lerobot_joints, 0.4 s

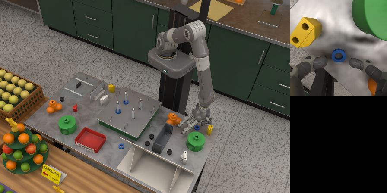R joints -65 43 8 116 -27 27 107, 215 441 27, 3 -2 -100, 91 -41 4, 46, tips 0 -36 158, 30 124 157, 0 33 160, -30 125 157. Torso joints 811. Base. Camera 1387 1015 1572, -52 -46 -72, -70 72 4
{"j1.pos": -64.9, "j2.pos": 42.8, "j3.pos": 8.2, "j4.pos": 116.3, "j5.pos": -27.1, "j6.pos": 26.6, "j7.pos": 107.4, "grip.pos": 30, "thumb_x.pos": 0.0, "thumb_y.pos": -36.0, "thumb_z.pos": 157.8, "index_x.pos": 30.3, "index_y.pos": 124.0, "index_z.pos": 157.4, "middle_x.pos": 0.0, "middle_y.pos": 33.3, "middle_z.pos": 160.0, "ring_x.pos": -30.3, "ring_y.pos": 124.9, "ring_z.pos": 156.6, "t1.pos": 810.7, "forward.pos": 0.0, "left.pos": 0.0, "turn_left.pos": 0.0}

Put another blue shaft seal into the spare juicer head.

{"j1.pos": -65.1, "j2.pos": 43.7, "j3.pos": 7.7, "j4.pos": 116.2, "j5.pos": -27.0, "j6.pos": 25.3, "j7.pos": 107.9, "grip.pos": 30, "thumb_x.pos": 0.0, "thumb_y.pos": -35.7, "thumb_z.pos": 157.8, "index_x.pos": 30.3, "index_y.pos": 124.2, "index_z.pos": 157.2, "middle_x.pos": 0.0, "middle_y.pos": 34.0, "middle_z.pos": 159.7, "ring_x.pos": -30.3, "ring_y.pos": 125.2, "ring_z.pos": 156.3, "t1.pos": 810.6, "forward.pos": 0.0, "left.pos": 0.0, "turn_left.pos": 0.0}
